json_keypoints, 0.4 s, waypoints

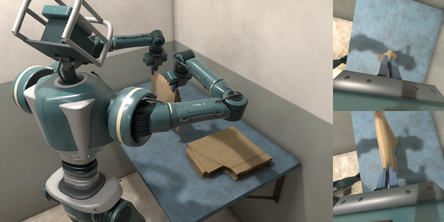R 488 -121 289, 27 41 -87, 84 -54 1, 6. L 604 55 288, 19 28 -94, 84 -54 0, 7. Base. Camera -509 -642 917, 72 41 -56, 46 -88 -5
{"right": {"points": [455.4, -170.7, 393.8, 476.7, -114.1, 289.3, 498.9, -128.2, 289.5]}, "left": {"points": [581.9, 20.7, 400.6, 615.4, 47.6, 287.8, 592.8, 62.2, 287.7]}, "base": [0.0, 0.0, 0.000]}

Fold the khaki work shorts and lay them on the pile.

{"right": {"points": [454.3, -170.9, 396.0, 478.4, -116.1, 291.5, 495.3, -126.9, 291.7]}, "left": {"points": [581.7, 20.6, 403.2, 612.5, 49.4, 290.4, 595.6, 60.2, 290.3]}}
